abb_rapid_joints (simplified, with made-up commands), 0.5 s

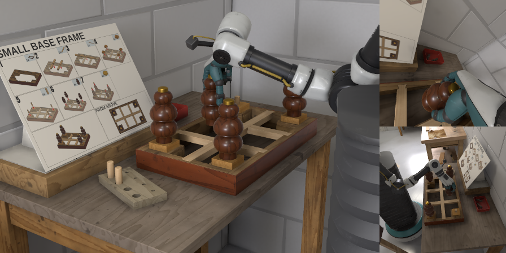R joints 15 25 98 -7 -93 56, 466 -453 136, 0 0 -100, 50 -87 0, 59, tips 15 7 124, 24 82 125, 6 79 125, -10 42 56, -22 41 51. Torso joints 404. Base. Camera 178 949 566, 23 -91 -34, -97 -24 -1
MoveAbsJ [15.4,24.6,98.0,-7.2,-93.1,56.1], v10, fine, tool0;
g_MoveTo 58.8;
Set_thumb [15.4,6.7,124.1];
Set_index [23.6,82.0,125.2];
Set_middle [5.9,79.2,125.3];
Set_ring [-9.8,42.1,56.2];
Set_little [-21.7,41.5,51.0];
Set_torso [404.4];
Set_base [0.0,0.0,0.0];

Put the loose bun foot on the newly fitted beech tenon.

MoveAbsJ [12.0,44.5,97.1,12.3,-89.2,60.4], v300, fine, tool0;
g_MoveTo 43.9;
Set_thumb [16.2,26.7,122.3];
Set_index [22.6,71.3,124.2];
Set_middle [5.9,68.9,122.3];
Set_ring [-9.9,42.3,55.9];
Set_little [-21.4,41.5,51.0];
Set_base [-0.1,0.0,0.0];
